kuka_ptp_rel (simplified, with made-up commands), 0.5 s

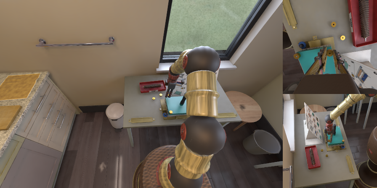R joints 22 22 34 84 1 40 -93, 586 -219 126, 0 1 -100, 94 -34 0, 23. Torso joints 267. Base. Camera 50 169 951, 58 -16 -80, -27 -96 0

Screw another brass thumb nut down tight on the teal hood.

PTP_REL {A1 0.21, A2 1.06, A3 0.36, A4 -0.47, A5 0.01, A6 -0.95, A7 -0.22}
GRIP(13.3)
